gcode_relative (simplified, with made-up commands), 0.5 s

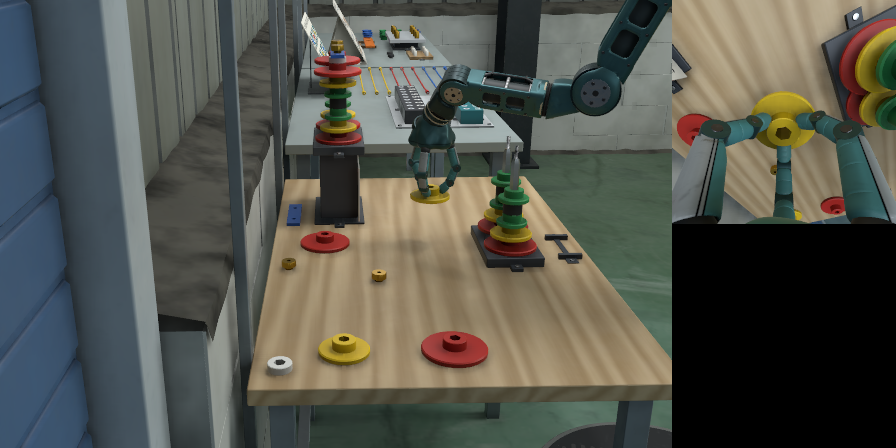R 526 -72 133, 0 0 -100, -75 66 0, 33, tips 0 -26 152, 21 12 152, -22 12 152. Base. Camera 313 1556 650, 24 -91 -35, -97 -25 -1

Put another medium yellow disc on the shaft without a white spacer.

G91 G1 X-66.4 Y13.2 Z108.0 A0.1 B0.0 C6.2 S18.6
